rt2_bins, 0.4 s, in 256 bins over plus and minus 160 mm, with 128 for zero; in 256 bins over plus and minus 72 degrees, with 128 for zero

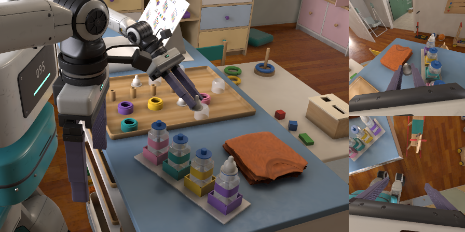R 301 -219 323, 0 0 -100, 0 -100 0, 128. L 479 301 175, 69 -39 -61, -49 -87 0, 29. Base. Camera 452 -757 760, -2 85 -52, 100 6 5

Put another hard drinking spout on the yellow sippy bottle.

0 128 128 128 128 128 128 0 120 59 127 127 128 100 255 128 128 128
